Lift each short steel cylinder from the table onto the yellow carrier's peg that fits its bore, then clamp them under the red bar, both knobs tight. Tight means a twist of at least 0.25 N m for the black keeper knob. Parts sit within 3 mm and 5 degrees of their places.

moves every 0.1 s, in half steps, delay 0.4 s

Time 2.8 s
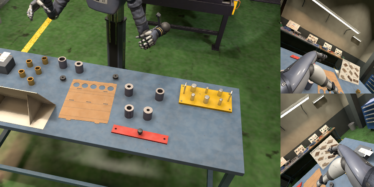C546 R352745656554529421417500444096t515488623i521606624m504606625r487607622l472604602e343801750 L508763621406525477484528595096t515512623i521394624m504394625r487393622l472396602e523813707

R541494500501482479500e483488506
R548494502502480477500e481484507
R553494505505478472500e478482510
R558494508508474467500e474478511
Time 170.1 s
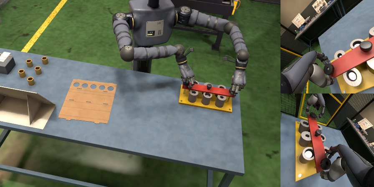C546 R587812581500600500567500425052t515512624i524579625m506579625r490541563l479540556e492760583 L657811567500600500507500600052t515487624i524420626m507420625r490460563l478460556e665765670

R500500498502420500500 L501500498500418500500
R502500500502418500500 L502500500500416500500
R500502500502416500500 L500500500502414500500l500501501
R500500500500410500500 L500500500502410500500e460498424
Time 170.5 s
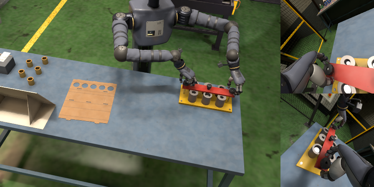C546 R586811581499600499598501479050t515514624i524579625m507579625r490541565l478540558e483760582 L657811567500600500448500585051t515486624i524420626m506421625r490459565l478460558e664764668

R500500500500402500500 L500502500502402500500
R500500502500408498500 L500502500502408501500
R500500502502444500500 L499502502502444501500
hold
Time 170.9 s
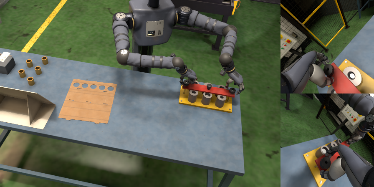C546 R586812580499600500588501547050t515514624i524579625m507579625r490541566l478540559e490768583 L657811567500600499405500530051t515486624i524420626m506421625r490459566l478461559e657764653

R499498502498498500500
hold
hold
R501502498500502500500t500506500i500494500m500494500 Lt500494500i500506500m500506500
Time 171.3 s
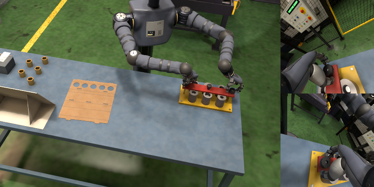C546 R586812580500600501560499580050t515514624i524579625m507579625r490541566l478540559e501770586 L657812566500600499401500488051t515486624i524420626m506421625r490459566l478461559e651765643

R501500498500504500500t500512500i500488500m500488500 L500500500500502500500t500488500i500512500m500512500
R500500500500506500500t500512500i500488500m500488500 L500500500500506500500t500488500i500513500m500512500
R498498500500512500500t500511500i500488500m500488500 L500498500500512500500t500489500i500514500m500512500
R498500500500528500500t501506499i499496499m499498499 L498500500500528500500t501493498i500504498m500503498
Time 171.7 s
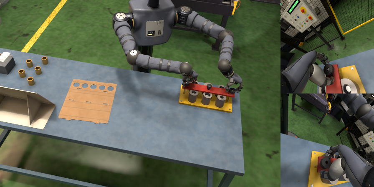C546 R586812581500600500560500580048t515515624i524578625m507578625r490541566l478540559e501770586 L657812567500600500401500488049t515485625i524421626m506422625r490459566l478461559e650765643

R498502499500548500500t503523494i498489497m499491496r500500497l501500498 L498500500500548500500t502476493i498510496m500509495r500500497l501499498e528492538
R498502499500570500500t506538485i497483494m499485492 L498500500500570500500t503461485i497517493m500516492
R498500500500586500500t506541483i497480493m499482492r500500497l501501497 L500498500500586500500t503459483i497520493m500519492r500500497l501499497
R500500502500588500500t507542482i497476492m499480492r500500497e444470490 L500498502500588500500t503459483i498522493m499520492r500500497l501500498
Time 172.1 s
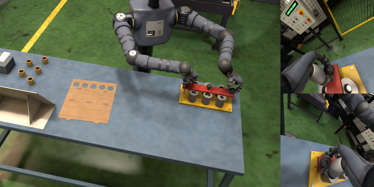C546 R587811581500600500566500575034t513521625i525570626m507569626r490541566l478540559e500770586 L657811567500600500400500495034t515480625i524431627m506431627r490459566l478461559e651765644

R500500502500584500500r500500497l501500498 L500498502498584500500r500500497l500500498
R500500502500580500500r500500497l500500498e474474496 L500498500498582500500m499521492r500500497l500500498
R501500504500582500500r500500497l500500498e494504500 L500498500498582500500r500500497l500500498e519496551
R502500501500586500500 L500498500500584500500
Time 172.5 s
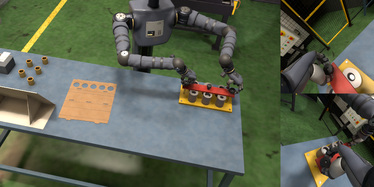C546 R586812580499600500597501522031t513523624i524570626m505568625r490541563l479540556e485767582 L657812567500600501416500554032t516477624i524430625m506430625r490459563l479460556e660764658

R502500501500586500500r500501497l500501498 L500498500500584500500i496522493r500499497l500499498e510492531
R502498501498584500500 L500498500498584500500
R504500501498582500500 L502498500498582500500
R504500501498582500500t510542481r500501498l500501498 L502498500500580500500r500499498l500499498
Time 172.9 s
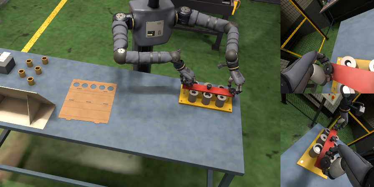C546 R586812580499600500595501470031t512523624i525569625m505568625r490541560l479540554e482765582 L657812567500600501456500590031t516477624i525431625m505430625r490460560l479460554e664765667

R504498501500584500500 L502498500500582500500
R504498501500588500500 L502498500500588500500
R506500500500596502500e592490528 L502498500500596500500
R506498500499592502500e588476531 L502498500500592502500
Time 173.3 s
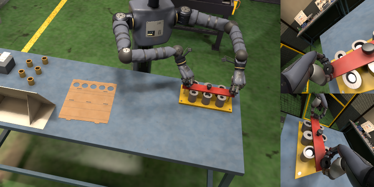C546 R586812581500600500560500420030t511523624i525569625m505567625r490541557l478541552e489764583 L657812567500600500516500599032t516477624i524430625m505431625r490459557l478459552e665765670

R506498500499556502500 L500498500500556502500
Rt512543482i496478492r499501500 L500498500t501460483r499499500
hold
hold
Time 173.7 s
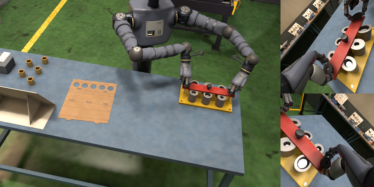C546 R586812581500600501498501400031t511522624i525568625m505567625r490542556l478542551e505764587 L657812567500600500573500568032t517477624i524430625m505431625r490458556l478458551e661767659

R506498499
Rt513543481
L502496500
hold
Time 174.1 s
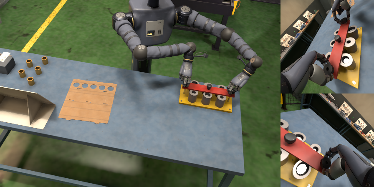C546 R586812581500600500482500402031t511522624i524568625m505567625r490543556l478542551e511763589 L657812567500600500583500556032t516477624i524431625m505431625r490457556l478458551e657767652

hold
Rt509530491i497485496m501488496 Lt499472491i498515496m501514495
R506498499500498500500t502507499i499496499m500497499 L502496500500498500500t500493499i500504499m500503499
R506498499500494500500t500499500i500501500m500501500 L502496500500494500500t500501500i500499500m500499500
R506498499500488500500t500498500i501502500m500502500 L502498501500488500500t500502500i500498500m499498500
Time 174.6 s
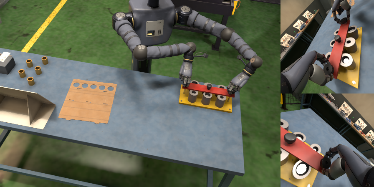C546 R586812581500600500482500402031t512522624i524569625m505567625r489543556l478542551e511762589 L657812567500600500583500556032t516477624i524430625m505431625r489457556l478458551e657767652

R504498501500472500500t501498500i501504500m500504500 L502498501500472500500t500503500i500497500m500497500
R502500501500454500500t502496500i500505500m500505500r500500501l500500501 L502500501500454500500t500505500i500495500m500495500r500500501l500500501
R500500500500432502500t503492500i500510500m501512500r500497503l500498504e441488478 L500500502500432500500t500509499i500490499m501491499r500501502l500501504
R498500500500418502500t503494500i500507500m501509500r500498506l500499503 L499500502500418500500t499506499i499491499m501494499r500502506l500501503
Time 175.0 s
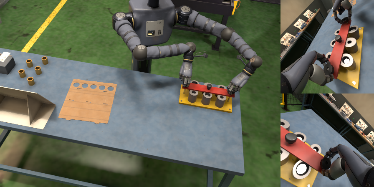C546 R586812581500600500485500401035t511519624i524570626m504568625r489543556l478542551e511762589 L657811567500600500581500559036t516479625i524429626m505429626r489457556l478458551e657767653

R496498501502414500500t502498500i500504500m501505500r500500505l501499504 L498500500500414500500t499502500i500497500r500501504l501502505e522480554
R498498500502414500500t501501500r500500503 L498498500498414500500l500500503
R498500499502414500500t500502500m501499500r500500502l501498504 L498500500498416500500m501500500r501502503l500500503
R498502500502414500500r500500502e442502492 L498500500500416500500r501502503l500500502
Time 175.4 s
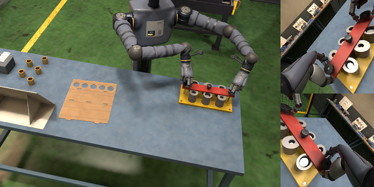C546 R587812581499600500533500406052t514512624i524579626m505579626r490540559l478541554e500761585 L658811567500600501544499590052t516487624i524419625m505421625r490458559l478459554e663767666

R500500498501414498500t500501500r500500502l501499503e455492493 L500500498500414500500i500501500r500501503e495504487
R500498498500416498500r500500502l500500502 L500500498500414500500r500499503l501501502
R500500498500418500500r500500502 L500500498500416500500
R500500500502420500500l500500501 L500502500500418500500
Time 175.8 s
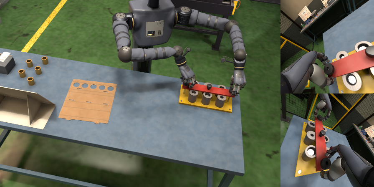C546 R586812581499600500578501438051t515513624i524579626m506580625r490541563l479540557e489762583 L657811567500600500491500600051t515486625i524420626m506421625r490460563l478460557e665764671

R500500498502418500500r500499501 L500502500500416500500e475498440
R500500498502414500500 L502502500502414501500
R502500500500410500500e561540511 L500500500502410501500
R500502502500402500500 L500502502502400501500e450504416
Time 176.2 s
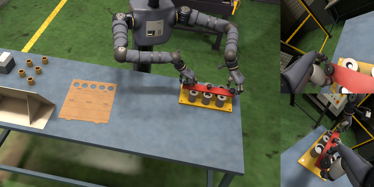C546 R586812581499600500600501502051t515514624i524579626m507579625r490541565l478539560e483764582 L657811567500600499429501571051t515486625i524421626m507421625r490460566l479461559e662765663

R500500502502410500500 L500502500502410500500
R500496500501448498500 L498500500504448499500
hold
hold
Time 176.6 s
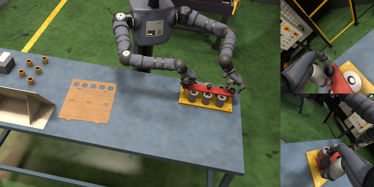C546 R586812581499600500577501564051t515514624i524579626m507579625r490540566l478539560e495771584 L657811567500600499401500510051t515486625i524421626m507421625r490460566l479461559e654765648

hold
hold
hold
L500502500
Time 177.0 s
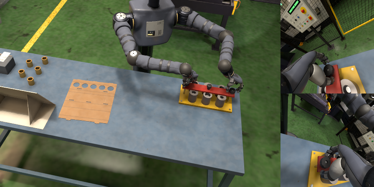C546 R586812581501600501560499580051t515514624i524579626m507579625r490540566l478539560e501771586 L657811567500600500401500488051t515486625i524421626m507421625r490460566l479461559e650765643

hold
hold
hold
Rt500507500i500493500m500493500 Lt500493500i500507500m500506501
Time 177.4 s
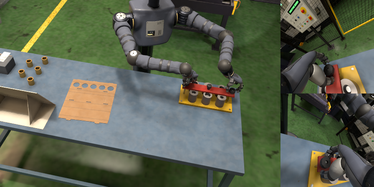C546 R586812581500600501560499580051t515514624i524579626m507579625r490540566l478539560e501770586 L657811567500600500401500488051t515486625i524421626m507421625r490460566l479461559e650765642

R500500500498502500500t500512500i500488500m500488500 L500500500498502500500t500488500i500512500m500511501
R500500500498506500500t500512500i500487500m500488500 L498500500498506500500t500488500i500513500m500512500
R500500500500512500500t500511500i499487500m500487500 L498500500500512500500i500513500m500513500
R500500500500528500500t501507498i499495498m500497498 L500500500502528500500t500492498i499504499m500503498
R498502499500548500500t503524493i498489496m499491495r500501498l501500498 L498500500500548500500t501476493i498511496m499510495r500500497l500500498e528492538
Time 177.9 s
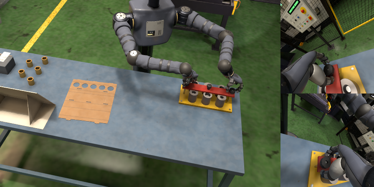C546 R586812581500600500561500579039t515519625i524573626m507573626r490540566l478539560e501770586 L657812567500600500401500488040t515481625i524427626m507426626r490460566l479461559e650765643

R497502497500570500500t505539484i497483493m499485491r500500497l501500497e436494485 L498500500500570500500t503460484i497517493m499516491l501500497
R500500498500586500500t506541483i497480493m499482492 L500498502500586500500t503458483i497520493m499519492
R500498502500588500500t506541483i496477493m499480492r500500497l501500497 L500498502500588500500t503458482i497522492m499521491r500500497l501499497
R500498502500584498500i496476492r500500497 L500498502498584500500
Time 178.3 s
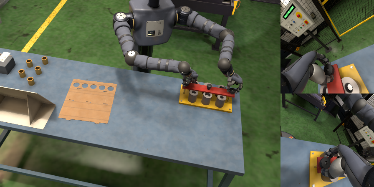C546 R587812581500600500572500569034t514520625i525570626m507569626r490540566l478539560e498771585 L657812567500600500400500504034t516480625i524431626m507431626r490460566l479461559e652765645

R500500502500582498500l501500498 L500498502498582500500i497523492r500500497l500500498
R502500501500584500500r500500497l500500498e496500499 L502498501500586500500r500500497l500500498e520494553
R502498501502588500500 L502498500500588500500
R502498501502590500500i498477493r500501497l500500498 L502498501499588502500t502460483r499499497l500499498e510494532
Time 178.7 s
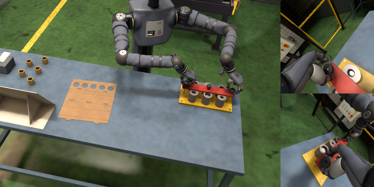C546 R586812580500600499600501508031t514523624i524570625m506568625r490540562l479539556e483766582 L657812567500600500425500566031t516476624i524430625m505430625r491460562l479460555e662765661

R504498501500586500500 L502498501499584502500
R504498501498582500500t506541482r500501498l500501498 L502498500498580500500
R504498501498582500500 L502498500498580500500r500499498l500499499
R504498499498584500500 L502498500500582500500
